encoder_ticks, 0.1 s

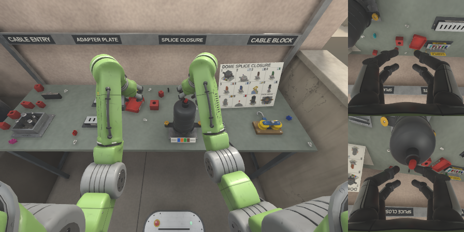R joints -14 8 60 65 48 -132 -43, 626 -66 1106, 46 10 -88, -25 97 -2, 29, tips 18 -21 146, 18 25 146, -18 20 146, -18 -21 146. L joints -1 -11 83 64 48 -133 -40, 587 192 1132, 50 0 -87, 0 100 0, 32, tips 18 24 147, 18 -24 147, -18 -24 147, -18 24 147. Torso joints 760. Base. Head 0 52. Camera 108 4 1600, 61 0 -79, 0 -100 0
1893,2136,2731,2785,2590,548,1556,29,18,-21,146,18,25,146,-18,20,146,-18,-21,146,2032,1917,2990,2771,2592,539,1591,32,18,24,147,18,-24,147,-18,-24,147,-18,24,147,760,0,0,2048,2048,2640

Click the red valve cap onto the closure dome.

1901,2129,2717,2792,2580,561,1536,14,18,-21,146,18,5,141,-18,20,146,-18,-20,146,2028,1921,2988,2769,2589,540,1593,32,18,24,147,18,-24,147,-18,-23,146,-18,23,147,760,0,0,2048,2048,2640
